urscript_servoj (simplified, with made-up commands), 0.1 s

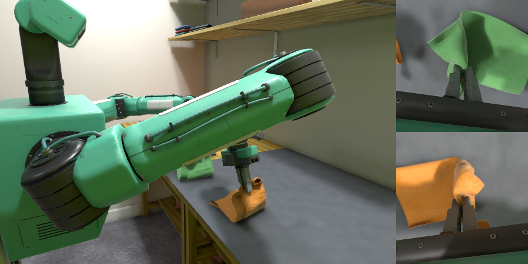R joints 115 20 -116 105 -79 86 66, 543 -108 79, 7 -32 -95, 18 -93 33, 5. L joints 88 53 -83 108 103 -81 46, 549 202 81, -4 -32 -95, 14 94 -32, 7. Torso joints 492. Base. Camera 60 -707 443, 46 85 -25, 88 -47 0
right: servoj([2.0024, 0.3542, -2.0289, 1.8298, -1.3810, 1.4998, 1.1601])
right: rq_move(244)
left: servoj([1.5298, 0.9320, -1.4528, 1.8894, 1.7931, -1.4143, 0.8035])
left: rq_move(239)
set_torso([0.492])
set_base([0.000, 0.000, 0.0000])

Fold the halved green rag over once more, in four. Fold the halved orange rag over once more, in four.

right: servoj([1.9981, 0.2344, -2.0595, 1.7861, -1.3887, 1.5673, 1.2174])
right: rq_move(239)
left: servoj([1.4572, 1.0081, -1.4114, 1.8559, 1.8848, -1.3485, 0.6718])
left: rq_move(243)
set_base([0.000, 0.000, -0.0001])
